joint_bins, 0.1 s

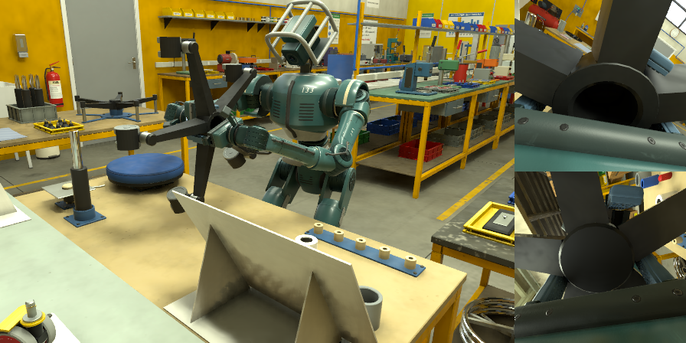R joints 68 42 -61 89 -35 40 23, 550 -38 322, 18 98 -2, -2 -1 -100, 90. L joints 60 10 -39 67 122 -63 -47, 556 -78 307, -8 -100 3, -94 8 32, 110. Torso joints 289. Base. Camera 1502 742 556, -80 -52 -30, -55 84 1

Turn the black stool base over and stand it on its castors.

128 128 128 128 128 128 128 188 128 128 128 128 128 128 128 162 128 128 128 128
